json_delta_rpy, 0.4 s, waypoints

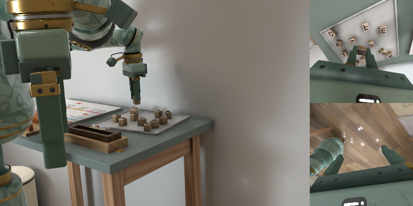R 246 -652 246, 0 0 -100, 0 -100 0, 110. L 466 227 103, 1 0 -100, -18 98 -1, 24. Base. Camera 277 -1081 373, 19 96 -22, 98 -20 -6

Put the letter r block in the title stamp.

{"right": {"position": {"x": 0.3, "y": -0.2, "z": -0.1}}, "left": {"position": {"x": -76.8, "y": -39.7, "z": 5.7}, "rotation": {"roll": -0.1, "pitch": 0.7, "yaw": 49.0}, "grip": 0.00}, "base": {"forward": -0.1, "left": 0.1, "turn_left": 0.0}}
